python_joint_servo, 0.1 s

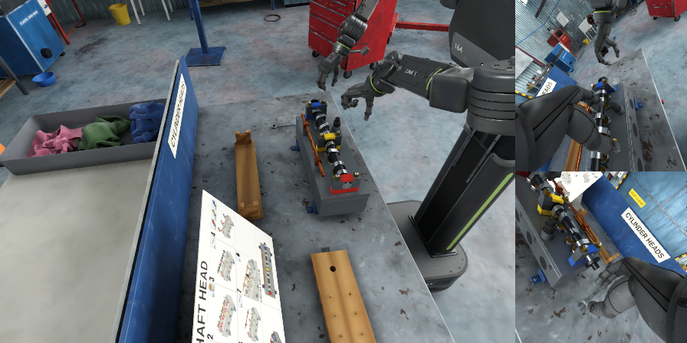R joints 87 82 -113 130 45 -40 46, 419 -270 192, 0 1 -100, 93 37 0, 29, tips 13 18 104, 20 60 105, 6 60 105, -8 34 55, -18 33 50. L joints 97 31 -112 124 55 -42 49, 403 -24 244, 1 -1 -100, -49 87 -1, 63, tips 12 -2 105, 20 -77 106, 6 -78 105, -8 -34 52, -18 -33 48. Torso joints 852. Base. Camera 726 669 773, 0 -68 -73, -99 9 -9
right.servo_j([1.517, 1.429, -1.981, 2.265, 0.780, -0.700, 0.803])
right.gripper.move(0.029)
right.move_thumb(0.013, 0.018, 0.104)
right.move_index(0.020, 0.060, 0.105)
right.move_middle(0.006, 0.060, 0.105)
right.move_ring(-0.008, 0.034, 0.055)
right.move_little(-0.018, 0.033, 0.050)
left.servo_j([1.701, 0.542, -1.960, 2.169, 0.962, -0.737, 0.864])
left.gripper.move(0.063)
left.move_thumb(0.012, -0.002, 0.105)
left.move_index(0.020, -0.077, 0.106)
left.move_middle(0.006, -0.078, 0.105)
left.move_ring(-0.008, -0.034, 0.052)
left.move_little(-0.018, -0.033, 0.048)
torso.move(0.852)
base.move(0.000, 0.000, 0.000)

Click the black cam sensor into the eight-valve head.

right.servo_j([1.517, 1.430, -1.981, 2.262, 0.782, -0.697, 0.800])
right.move_thumb(0.012, 0.018, 0.105)
right.move_index(0.019, 0.060, 0.105)
right.move_middle(0.005, 0.060, 0.106)
right.move_little(-0.017, 0.033, 0.050)
left.servo_j([1.779, 0.718, -1.989, 2.328, 1.015, -0.741, 0.804])
left.gripper.move(0.064)
left.move_thumb(0.012, -0.001, 0.105)
left.move_index(0.020, -0.078, 0.106)
left.move_middle(0.005, -0.078, 0.105)
left.move_ring(-0.008, -0.034, 0.054)
left.move_little(-0.017, -0.033, 0.049)
